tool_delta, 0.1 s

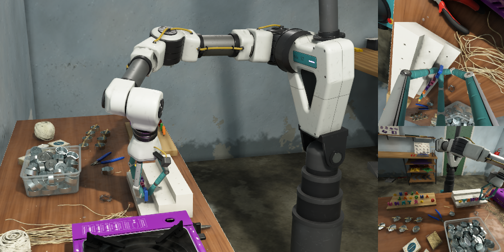R -125 592 1210, -8 94 33, -97 0 -24, 4, tips 0 -15 199, 4 3 199, -5 3 199. Base. Camera 647, 0 31 95, 100 0 0

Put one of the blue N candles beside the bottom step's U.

R500500500500500500499t500510497i488493494m513492494
